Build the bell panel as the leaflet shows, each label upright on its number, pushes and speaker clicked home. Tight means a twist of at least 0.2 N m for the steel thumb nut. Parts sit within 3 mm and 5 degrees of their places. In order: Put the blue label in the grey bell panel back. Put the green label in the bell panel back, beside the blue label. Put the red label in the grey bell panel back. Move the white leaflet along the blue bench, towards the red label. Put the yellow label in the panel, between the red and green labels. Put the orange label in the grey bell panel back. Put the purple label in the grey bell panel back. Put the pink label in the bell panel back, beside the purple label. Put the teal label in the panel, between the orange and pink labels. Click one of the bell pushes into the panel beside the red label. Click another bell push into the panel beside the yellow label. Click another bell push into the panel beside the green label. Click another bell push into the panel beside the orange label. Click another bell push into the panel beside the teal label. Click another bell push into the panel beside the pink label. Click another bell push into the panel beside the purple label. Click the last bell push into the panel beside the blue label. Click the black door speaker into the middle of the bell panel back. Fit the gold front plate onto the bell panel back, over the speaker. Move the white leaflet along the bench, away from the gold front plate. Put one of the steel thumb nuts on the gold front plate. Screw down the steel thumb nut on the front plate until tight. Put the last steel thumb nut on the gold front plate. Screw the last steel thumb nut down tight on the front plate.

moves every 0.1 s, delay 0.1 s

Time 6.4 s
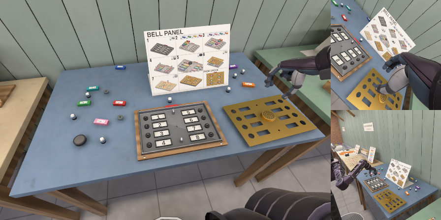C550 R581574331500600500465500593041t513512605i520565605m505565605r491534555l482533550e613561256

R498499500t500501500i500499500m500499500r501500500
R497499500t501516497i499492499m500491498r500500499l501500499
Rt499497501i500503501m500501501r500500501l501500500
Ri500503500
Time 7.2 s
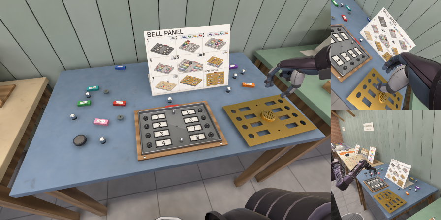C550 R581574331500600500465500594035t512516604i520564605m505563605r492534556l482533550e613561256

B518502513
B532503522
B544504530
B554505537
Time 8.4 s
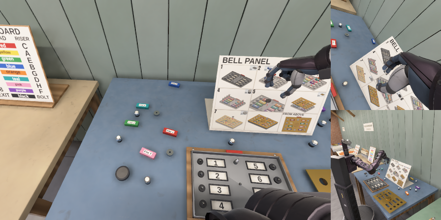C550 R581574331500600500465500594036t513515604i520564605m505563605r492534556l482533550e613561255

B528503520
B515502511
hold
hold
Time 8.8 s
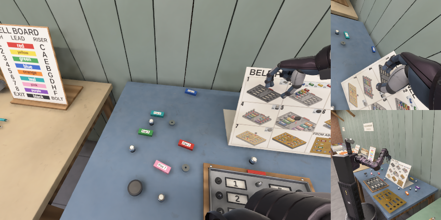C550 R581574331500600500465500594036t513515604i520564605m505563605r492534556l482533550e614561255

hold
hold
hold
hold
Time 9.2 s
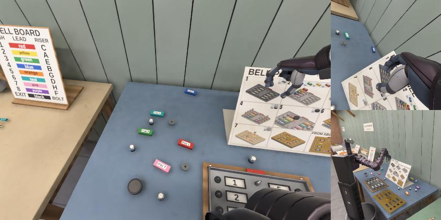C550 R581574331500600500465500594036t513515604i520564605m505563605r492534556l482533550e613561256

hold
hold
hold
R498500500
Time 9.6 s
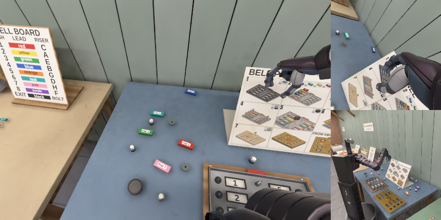C550 R581574331500600500465500594036t513515604i520564605m505563605r492534556l482533550e613561256

R496501500499500502500
R495502499499500503500
R493503499499500504500e499507501
R491504498499501505500e499510500
R489505498498501507500e498511502
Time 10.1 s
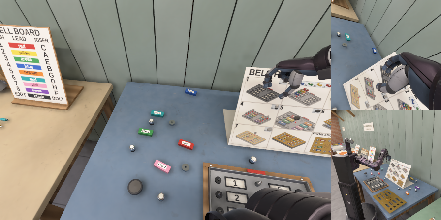C550 R579574331496600499465500593036t513515604i520564605m505563605r492534556l482533550e613562256

R487506498497500508500e498511502
R484506498497499509500e498512502
R482507498497499510500e497513504
R479506498496500511500e497515504
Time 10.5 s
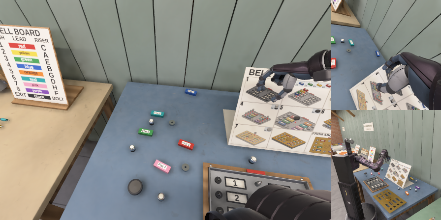C550 R575577330486599496465499594036t513515604i520564605m505563605r492534556l482533550e612566257

R477506497495499512500e495517507
R474506497495498513500e494518508
R471505497495497514500e493519510
R468503497494497514500e493519511
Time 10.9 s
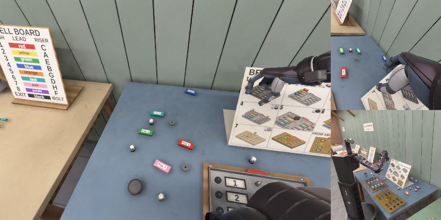C550 R566579329471595490464499593036t513515604i520564605m505563605r492534556l482533550e611572260

R465501496493496515500e491519515
R462499496493495515500e490519516
R459497495493493515500e488519519
R457495493492492515500e487517521
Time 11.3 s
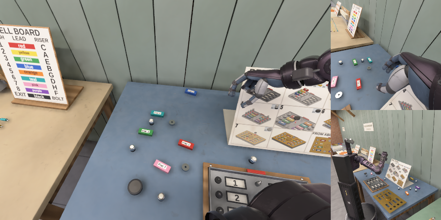C550 R553579328454587481459499591036t513515604i520564605m505563605r492534556l482533550e608578265

R455492491491491514500e485517524
R454489490491490513500e483515527
R453486488492488512500e482512528
R454485485491487511500e481509529
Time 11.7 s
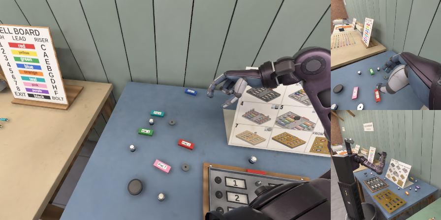C550 R536576324443575466449501586036t513515604i520564605m505563605r492534556l482533550e602584274

R454482482491486510500e480506531
R455480479491485508500e478503533
R456479477491485506500e477499534
R458478476491485504500e475496535
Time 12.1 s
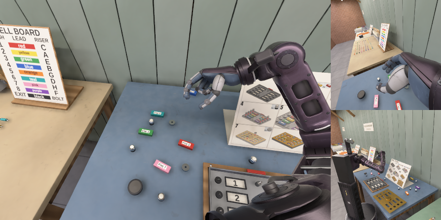C550 R519570317442562447434503575036t513515604i520564605m505563605r492534556l482533550e595586286

R459478476491486502500
R459477477490487500500
R457476477490488499500
R454475477490488497500e457484539
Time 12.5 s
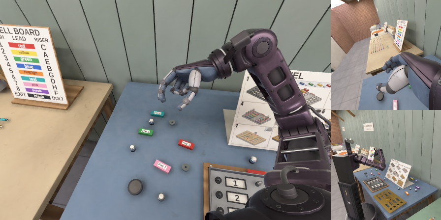C550 R504561308453553430421509560036t513515604i520564605m505563605r492534556l482533550e585583300

R452475475492489495500e454478538
R451474472494490492500e450469537
R452476468496492489500e448464533
R454479465499494485500e449457528
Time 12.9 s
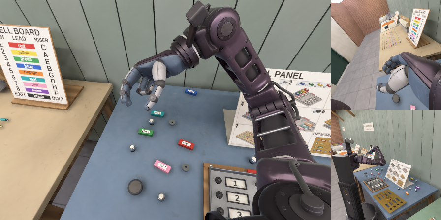C550 R487551298468547418413521546036t513515604i520564605m505563605r492534556l482533550e567575315

R457484462502496483500e450449521
R460489461505497481500e453444515
R463494461507500481500e455439507
R467500463510503480500e458438500
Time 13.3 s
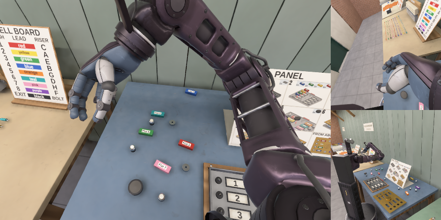C550 R471545285485553417417539540036t513515604i520564605m505563605r492534556l482533550e548557325

R471504467513506480500e460437493
R475509472515508481500e464439487
R478513478517510482500e467440481
R482515484518512483500e471442475
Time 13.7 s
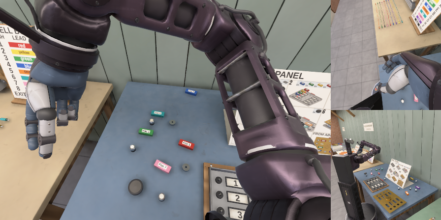C550 R460547273497567426432553551036t513515604i520564605m505563605r492534556l482533550e532533323

R485516490519514485500e474446471
R488515496520516487500e477450468
R490514502521516489500e480454466
R492513507520516491500e482460465
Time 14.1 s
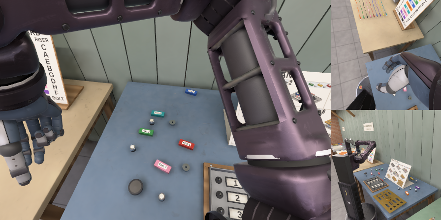C550 R454554270502583445454550573036t513515604i520564605m505563605r492534556l482533550e522513313

R494510510520516493500e485464465
R495507513519516495500e487469465
R497505515518515496500e489473466
R498503515517513497500e491477468
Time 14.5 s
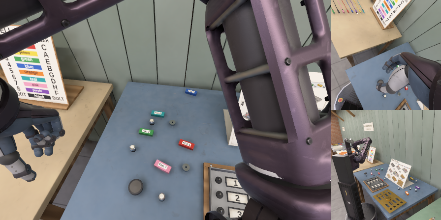C550 R452559274502595468476532592036t513515604i520564605m505563605r492534556l482533550e516499300

R500500515515512498500e492481471
R500499514514511499500e494484474
R500498513512510500500e495487477
R500497511510508500500e496490481
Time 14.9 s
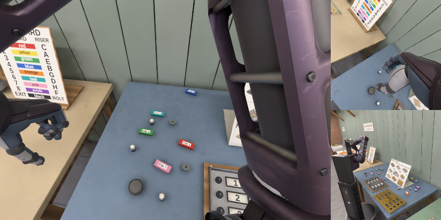C550 R452559281501599487493513599036t513515604i520564605m505563605r492534556l482533550e513491289

R500497509508506500500e497493485
R501498507506504500500e498495490
R500499504504502500500
R500500501502501500500
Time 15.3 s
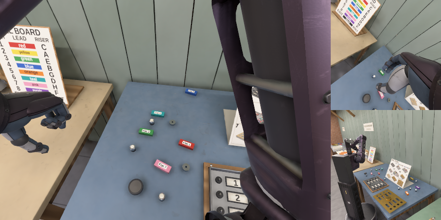C550 R452558285500600498502502600036t513515604i520564605m505563605r492534556l482533550e511488283

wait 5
R500500499
hold
hold
hold
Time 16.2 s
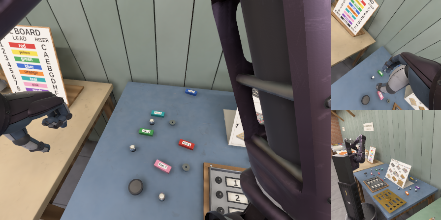C550 R452558286500600500503500600036t513515604i520564605m505563605r492534556l482533550e511488282

R511510518500502500500
R522520537500503500500e517500512
R529527550500504500500e522502517
R530527551500504500500e521505520
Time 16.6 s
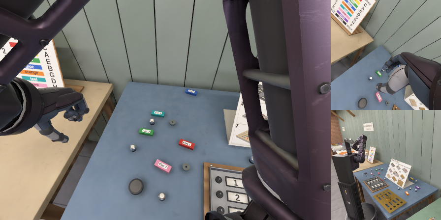C550 R457563294500600500505500600036t513515604i520564605m505563605r492534556l482533550e514488285

R530527549500505500500e521511527
R529527549500505500500e521515530
R529527549501505500500e523520532
R530528549501504500500
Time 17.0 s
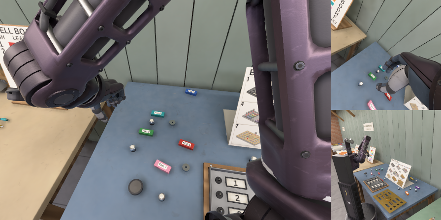C550 R470575316500600499512501599036t513515604i520564605m505563605r492534556l482533550e524494297

R530528549501505500500
R530527549501505500500
R530527548501505500500
R531527548501504500500e526528524
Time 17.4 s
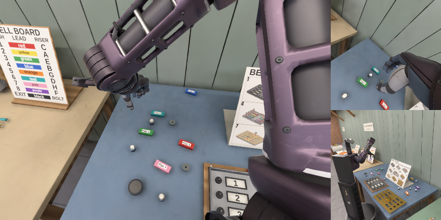C550 R480584332500600500517501598036t513515604i520564605m505563605r492534556l482533550e531500305

R531527548501504500500e531535526
R531526547501504500500e534541525
R532527547501505500500e533543522
R532527547501505500500e531544518
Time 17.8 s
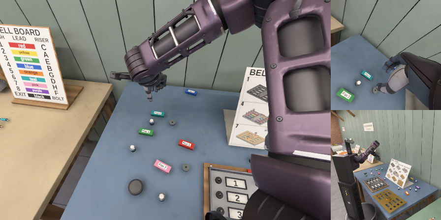C550 R493594350500600500523501597036t513515604i520564605m505563605r492534556l482533550e543513314

R532527546501505500500e529543514
R533527546501505500500e526542510
R535527545501505500500e523540507
R536528545501505500500e520540505
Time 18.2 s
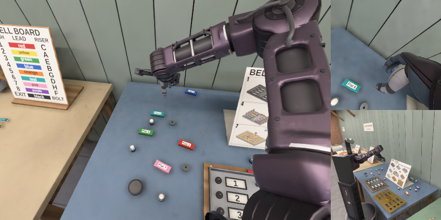C550 R505605368500600499529501596036t513515604i520564605m505563605r492534556l482533550e554529320

R537528543501504500500e516539504
R537529542501504500500e512541503
R539529541501505500500
R539530539501505500500
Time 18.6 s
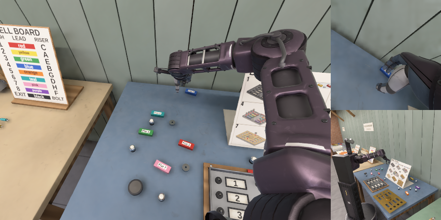C550 R520617384500600499534501594036t513515604i520564605m505563605r492534556l482533550e560543321

R540530537501505500500
R538528533501504500500
R526518522
R511507509
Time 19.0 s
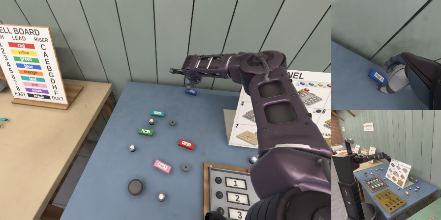C550 R535628398500600499540501592036t513515604i520564605m505563605r492534556l482533550e558555322

hold
R499498499501501500500
hold
hold
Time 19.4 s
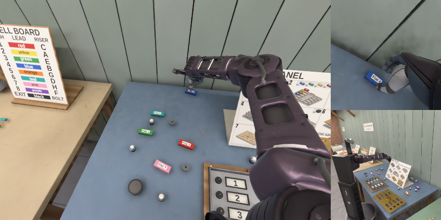C550 R536629399500600500540500592036t513515604i520564605m505563605r492534556l482533550e557557323

R498508499
R498516499t500505500i500496500m500495500
R498520499
R498517500t500505500i500496500m500495500
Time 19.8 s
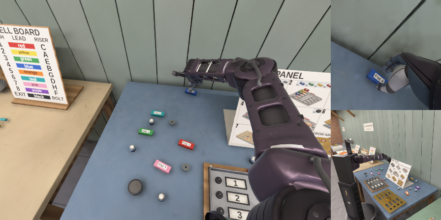C550 R536633399500600500541500591032t513517604i520562605m505561605r492534556l482533550e556559323

R499510499t500504500i500496500m500495500
Rt500504500i500496500m500495500
Rt500504500i500496500m500495500
Rt500499500i500496500m500499500
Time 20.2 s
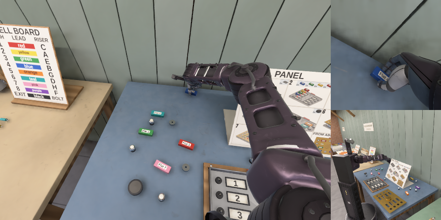C550 R536637399500600500541500591022t513522605i520557605m505556606r492534556l482533550e554563323

Ri500496500
Rt500504499i500499500m500497499r500500499
Rt501511498i500499499m500495498r500500498l500500499
Rt501516496i499497499m500493497r500500497l500500498
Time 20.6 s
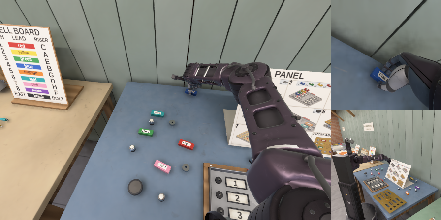C550 R536637399500600500541500591022t513521605i520555605m505555606r492534556l482533550e554563323

Rt501516496i499494498m500492497l501500498
Rr500500498l501500498
Rt501514496r500500498l501500498
Rr500500498
